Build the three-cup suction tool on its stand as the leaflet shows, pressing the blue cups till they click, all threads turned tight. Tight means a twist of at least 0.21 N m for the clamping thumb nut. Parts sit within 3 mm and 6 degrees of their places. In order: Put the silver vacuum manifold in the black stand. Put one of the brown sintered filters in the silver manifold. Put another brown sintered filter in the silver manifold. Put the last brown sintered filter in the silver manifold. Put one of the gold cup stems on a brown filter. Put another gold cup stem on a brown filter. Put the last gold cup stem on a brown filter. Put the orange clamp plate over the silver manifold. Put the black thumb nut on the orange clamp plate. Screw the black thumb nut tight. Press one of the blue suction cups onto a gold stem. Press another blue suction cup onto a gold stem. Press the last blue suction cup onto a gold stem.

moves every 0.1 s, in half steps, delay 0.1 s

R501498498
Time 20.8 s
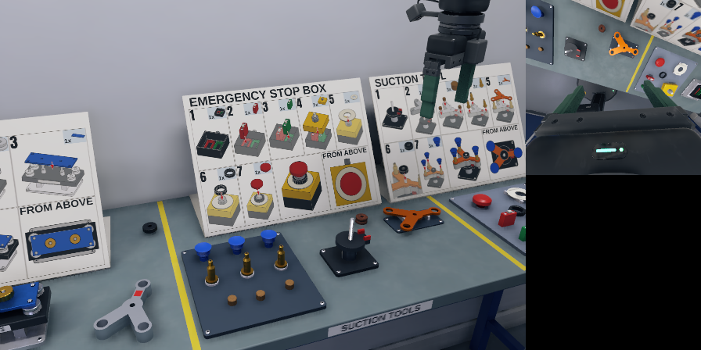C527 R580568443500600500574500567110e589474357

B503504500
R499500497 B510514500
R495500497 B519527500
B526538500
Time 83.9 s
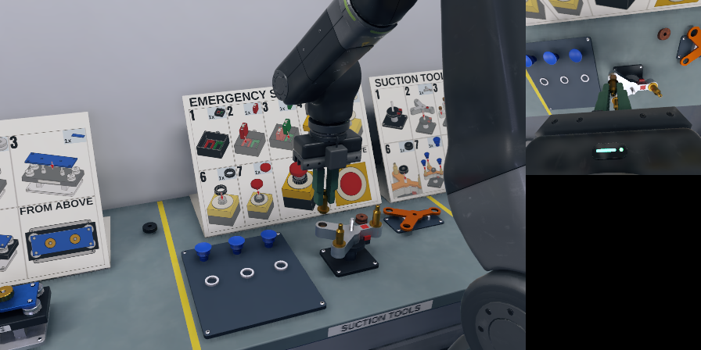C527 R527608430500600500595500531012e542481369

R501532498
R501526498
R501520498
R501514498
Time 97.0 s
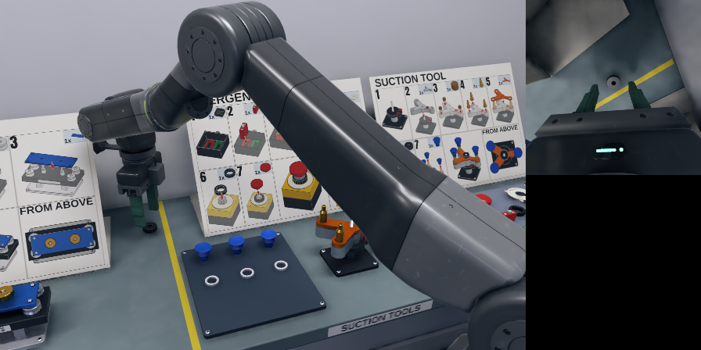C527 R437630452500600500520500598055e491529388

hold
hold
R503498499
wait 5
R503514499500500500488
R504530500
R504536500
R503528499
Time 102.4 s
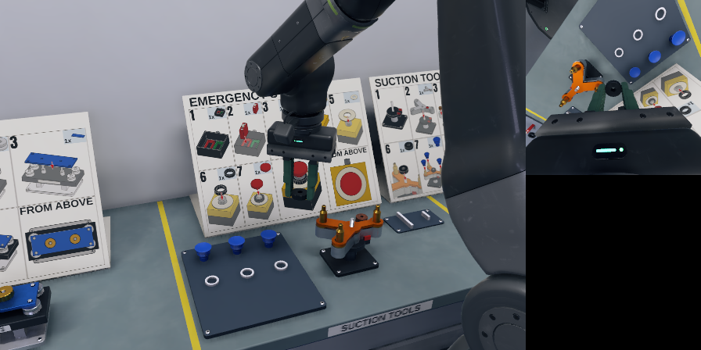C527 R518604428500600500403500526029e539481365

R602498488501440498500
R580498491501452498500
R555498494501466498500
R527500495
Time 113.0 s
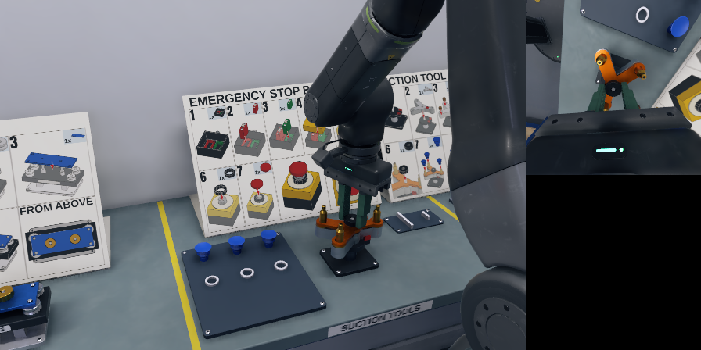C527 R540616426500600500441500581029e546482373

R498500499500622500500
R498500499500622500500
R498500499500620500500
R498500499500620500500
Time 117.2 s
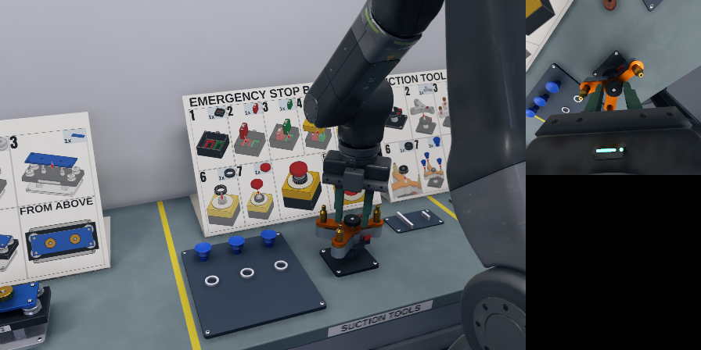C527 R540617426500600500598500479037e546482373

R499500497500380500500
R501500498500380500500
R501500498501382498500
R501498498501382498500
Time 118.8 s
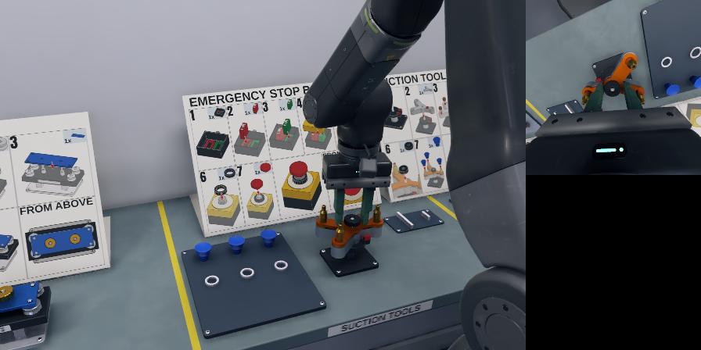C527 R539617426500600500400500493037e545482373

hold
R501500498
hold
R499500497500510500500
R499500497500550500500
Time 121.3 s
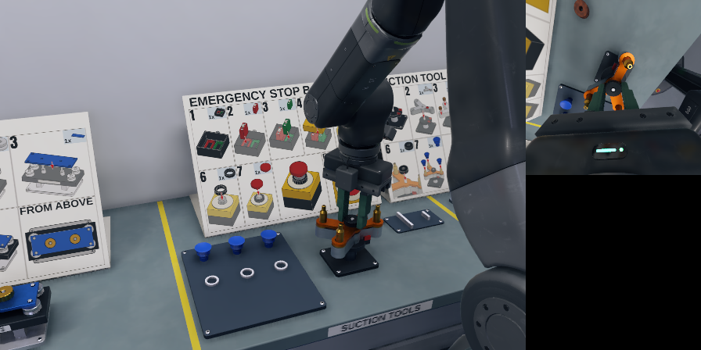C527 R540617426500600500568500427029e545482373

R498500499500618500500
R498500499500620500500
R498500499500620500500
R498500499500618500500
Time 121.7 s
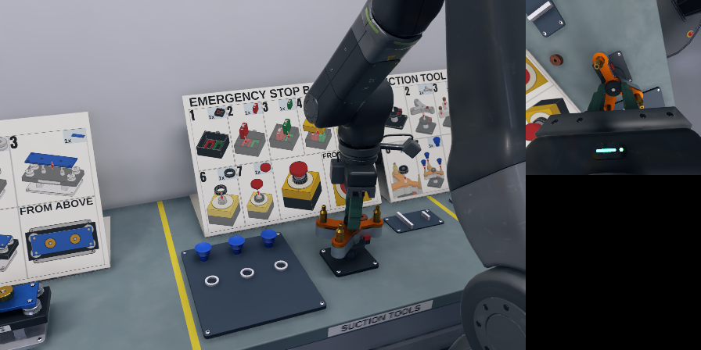C527 R540617426500600500486500401029e545482373

R498500499500610500500
R498500499500570500500
R498500499500526500500
hold
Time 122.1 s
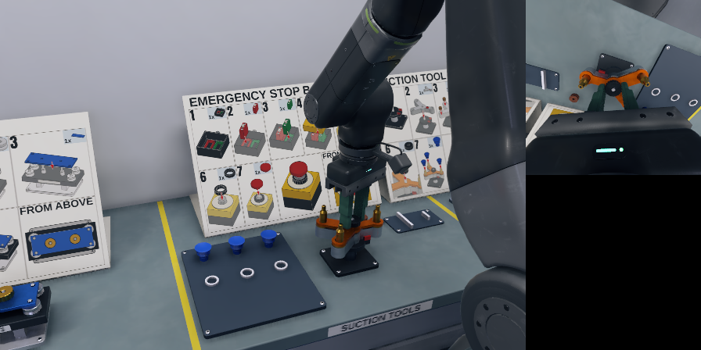C527 R540617426500600500423500436029e545482373

hold
R499500497500500500510
R499500497500500500508
R499500497500498500500
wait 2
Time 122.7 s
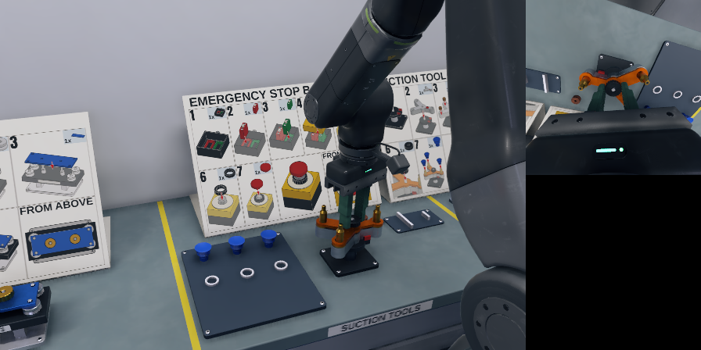C527 R540617426500600500421500438037e545482373

hold
R501500498500492500500
R501500498500450500500
R500498500500406500500
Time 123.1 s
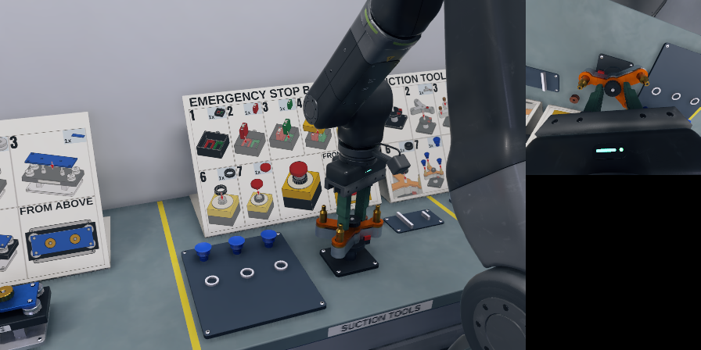C527 R539617426500600500426500433037e545483373

R500498500500386500500
R501498498500382500500
R499500497500380500500
R499498497500380500500
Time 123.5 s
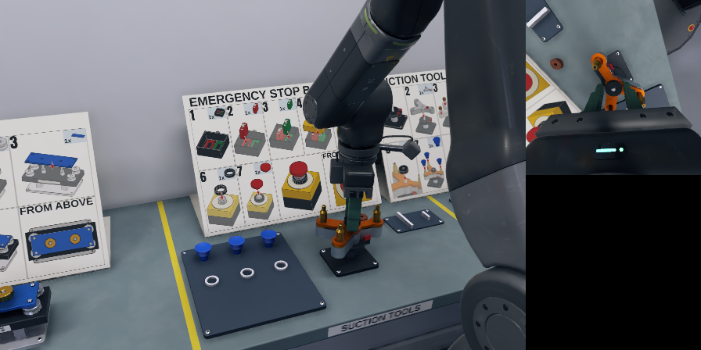C527 R540617426500600500501500400037e545483373

R501498498500382500500
R501498498500382500500
R501500498500382500500
R501500498500380500500
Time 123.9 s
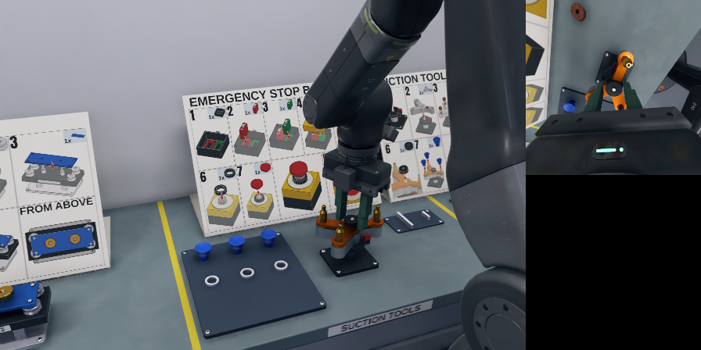C527 R539617426500600500579500438037e545483373

R501500498500380500500
R501498498500382500500
R501498498500382500500
R499498497500380500500
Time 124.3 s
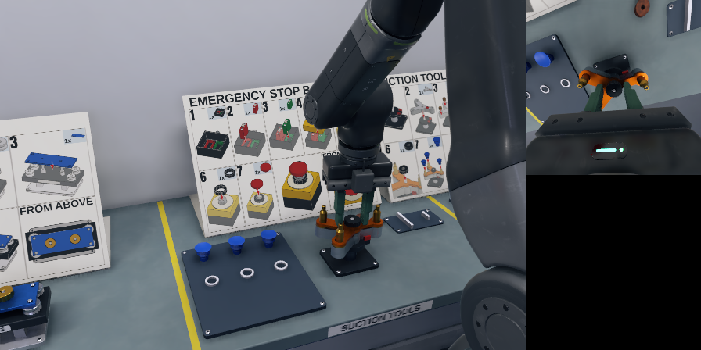C527 R540617426500600500597500522037e545483373

R499500497500380500500
R501500498500382500500
R501498498500382500500
R501498498500380500500
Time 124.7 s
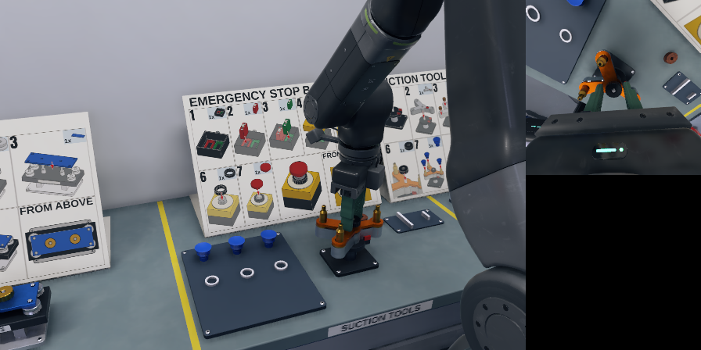C527 R540617426500600500544500590037e545483373

R501498498500380500500
R501500498500382500500
R498500499502382501500
R498498499502380501500
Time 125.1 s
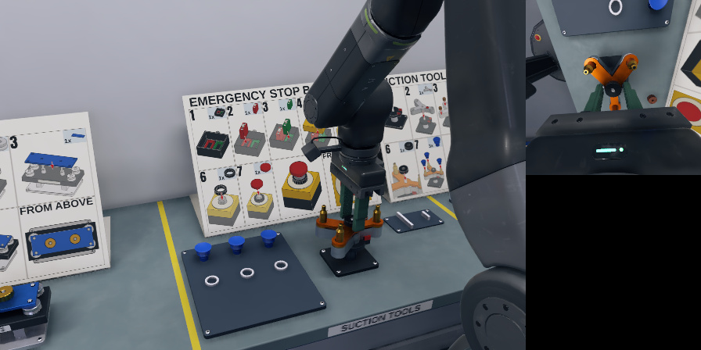C527 R540617426500600499457500590037e545483373

R501498498500380500500
R501498498500382500500
R501500498502382501500
R501500498502390501463
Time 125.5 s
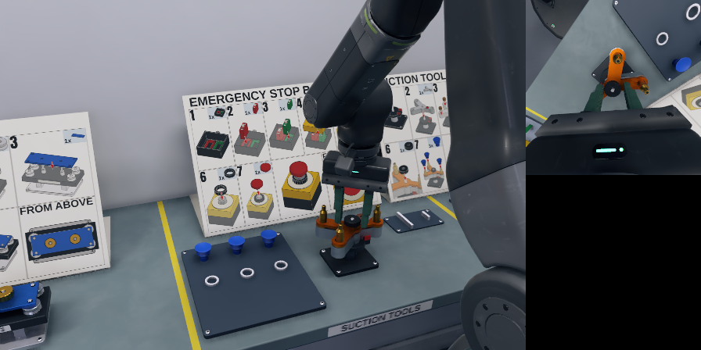C527 R539617426500600500403500524037e545483373

R501498498500430500500
hold
R501498498500496500500
hold
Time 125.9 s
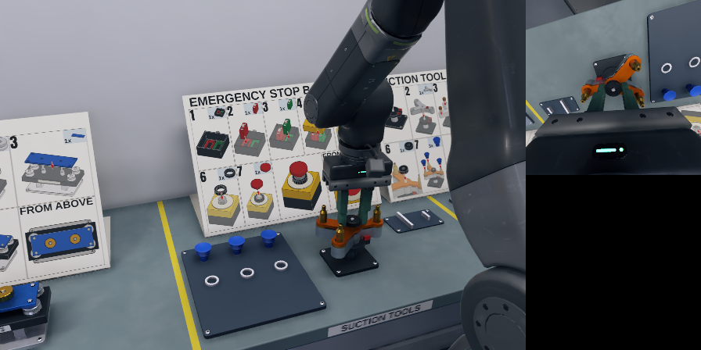C527 R540617426500600500402500482029e545483373

hold
R499500497500508500500
R499500497500550500500
R499500497500596500500
R499500497500616500500
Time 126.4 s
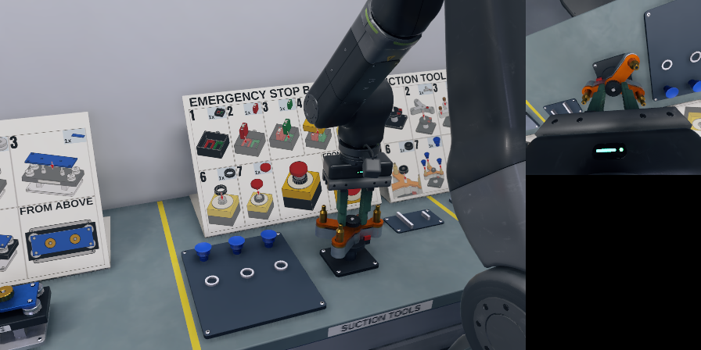C527 R540617426500600500400500496029e545483373

R497500496500620500500
R496500498500620500500
R496500498500620500500
R496500498500620500500
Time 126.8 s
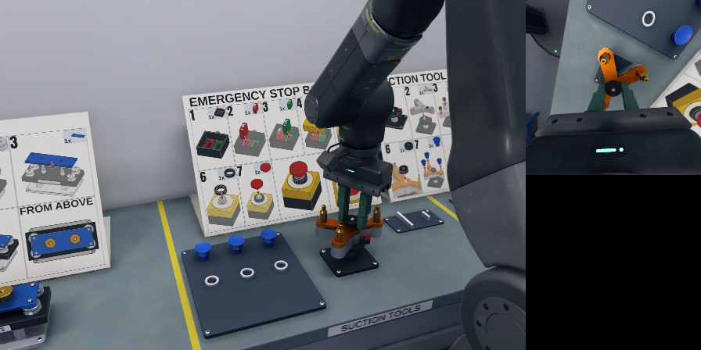C527 R540617426500600500433500574029e546483373

R496500498500622500500
R496500498500622500500
R496500498500620500500
R496500498500620500500
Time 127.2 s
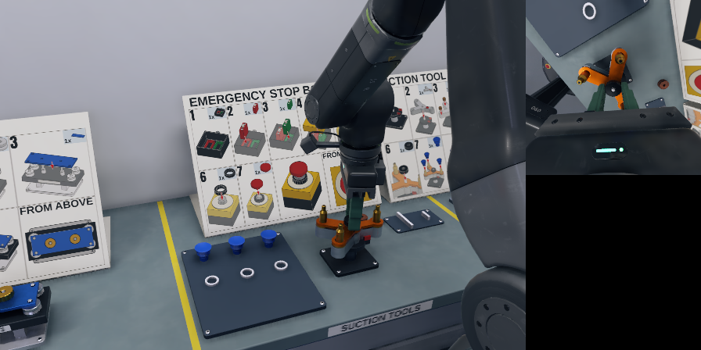C527 R540617426500600500516500599029e545483373

R496500498500620500500
R496500500500620500500
R497500501500620500500
R497500501500622500500
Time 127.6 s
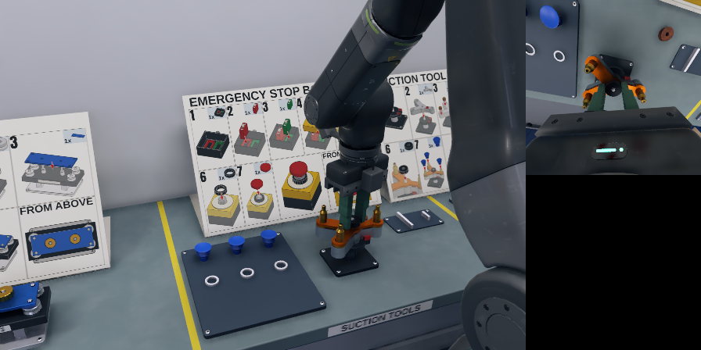C527 R540617426500600500587500550029e545483373

R497500501502622501500
R497500501502620501500
R497500501500620500500
R498500499500620500500
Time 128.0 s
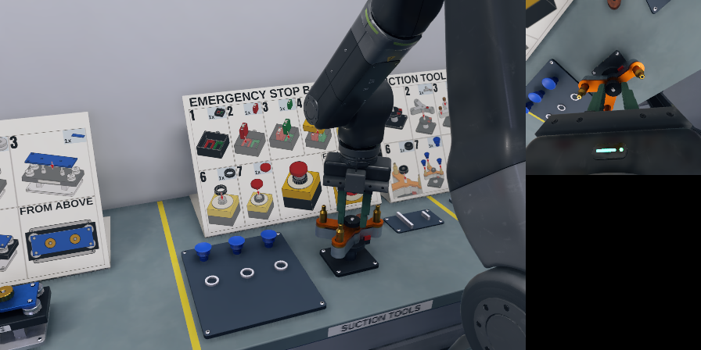C527 R540617426500600500593500464029e545483373

R498500499500620500500
R498500499500622500500
R498500499500622500500
R498500499500620500500
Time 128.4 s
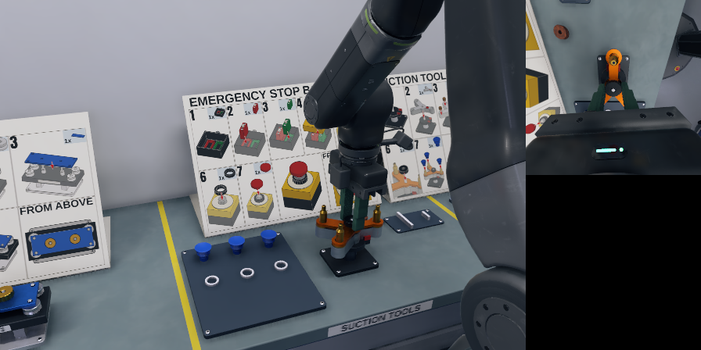C527 R540617426500600500530500405029e545483373

R498500499500620500500
R498500499500620500500
R499500497500612500500
R499500497500572500500
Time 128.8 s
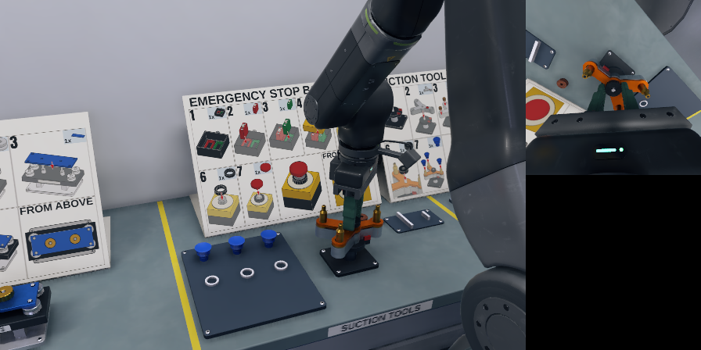C527 R540617426500600500445500416029e545483373

hold
R499500497500506500500
hold
hold
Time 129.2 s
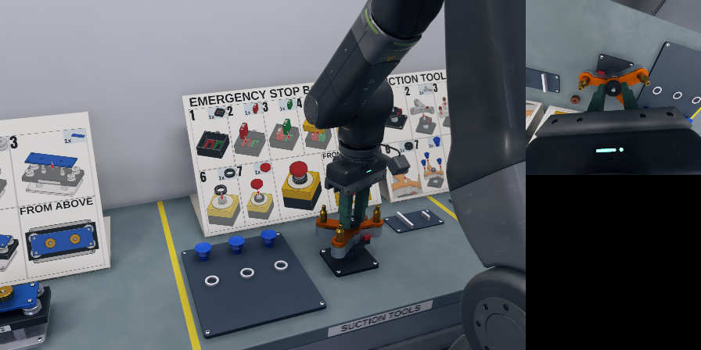C527 R540617426500600500422500438029e545483373

R499500497500500500510
R499500497500500500508
hold
hold
R501498498500492500500
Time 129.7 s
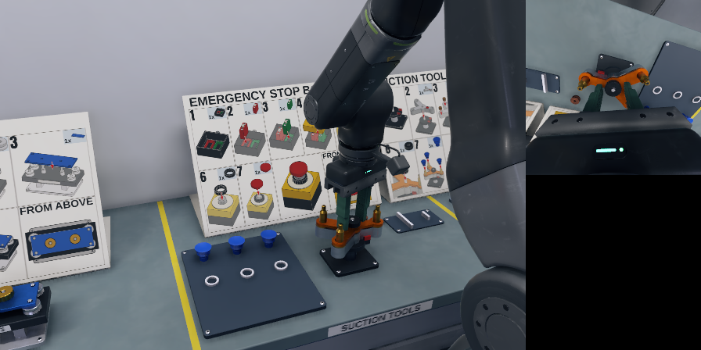C527 R539617426500600500421500438039e545483373

R501498498500454500500
R501498498500414500500
R499500497500396500500
R499500497500392500500
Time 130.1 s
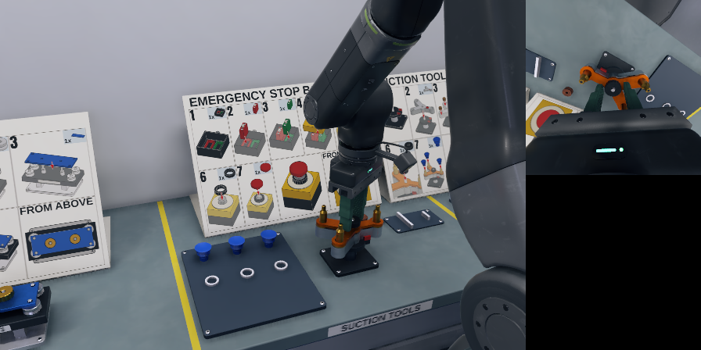C527 R540617426500600500446500416037e545483373

R501500498500390500500
R501498498500390500500
R501498498500392500500
R501498498500392500500
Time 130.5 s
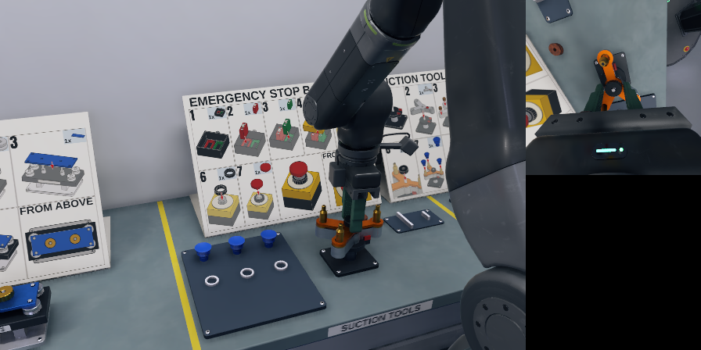C527 R539617426500600500525500403037e545483373

R501500498500390500500
R500500500500390500500
R501498498500392500500
R501498498500392500500
